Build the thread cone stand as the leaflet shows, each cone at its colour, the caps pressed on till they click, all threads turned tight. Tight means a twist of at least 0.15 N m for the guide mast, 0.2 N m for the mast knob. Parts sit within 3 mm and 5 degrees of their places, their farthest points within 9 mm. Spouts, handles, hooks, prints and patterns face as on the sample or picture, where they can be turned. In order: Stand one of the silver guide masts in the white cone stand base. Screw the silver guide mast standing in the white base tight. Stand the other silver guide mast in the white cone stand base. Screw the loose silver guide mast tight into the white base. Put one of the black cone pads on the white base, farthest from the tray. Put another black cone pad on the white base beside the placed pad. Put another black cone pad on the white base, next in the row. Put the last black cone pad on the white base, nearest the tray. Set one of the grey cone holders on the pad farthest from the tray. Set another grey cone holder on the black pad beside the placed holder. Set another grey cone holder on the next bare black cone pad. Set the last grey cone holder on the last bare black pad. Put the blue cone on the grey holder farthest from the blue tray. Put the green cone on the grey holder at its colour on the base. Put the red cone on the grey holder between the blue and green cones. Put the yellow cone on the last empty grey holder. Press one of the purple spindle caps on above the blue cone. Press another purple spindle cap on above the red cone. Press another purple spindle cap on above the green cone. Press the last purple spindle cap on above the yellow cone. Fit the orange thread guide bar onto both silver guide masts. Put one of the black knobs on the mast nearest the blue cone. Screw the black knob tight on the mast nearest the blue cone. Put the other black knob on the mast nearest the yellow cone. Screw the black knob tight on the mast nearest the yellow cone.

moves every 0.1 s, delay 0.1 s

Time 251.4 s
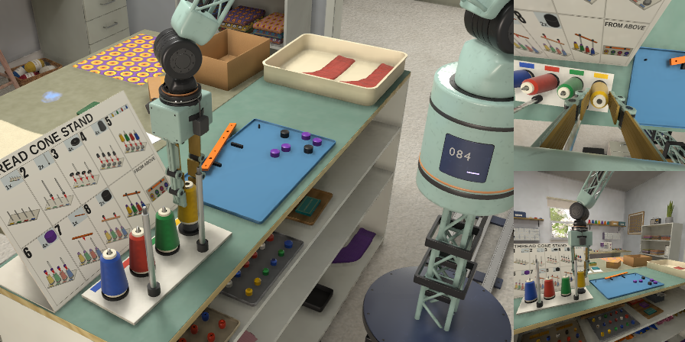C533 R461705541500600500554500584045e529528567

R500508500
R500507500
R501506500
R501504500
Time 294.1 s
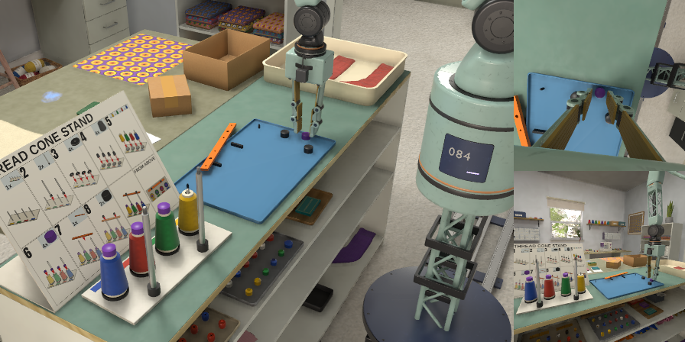C533 R539724656500600500589500453038e534522658

R500506500
R500502500
hold
hold
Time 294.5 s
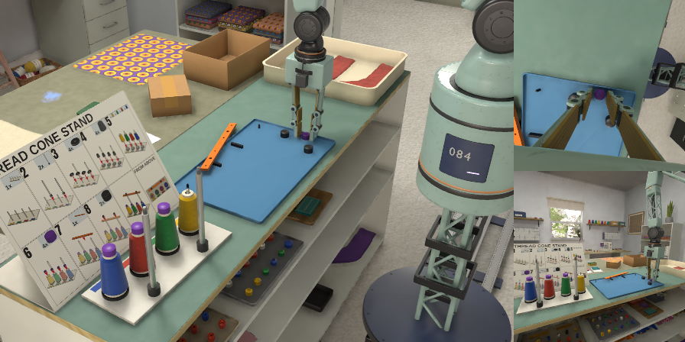C533 R539728656500600500589500453038e532525659

R501500500
R501500500500500500481
R500500500
hold
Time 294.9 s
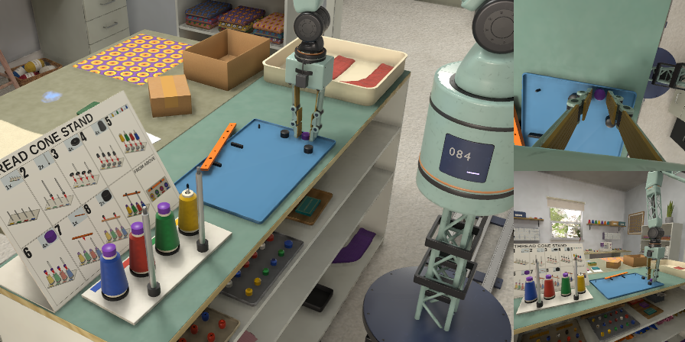C533 R539728656500600500589500453037e532526659

hold
hold
hold
R500500500500500500490
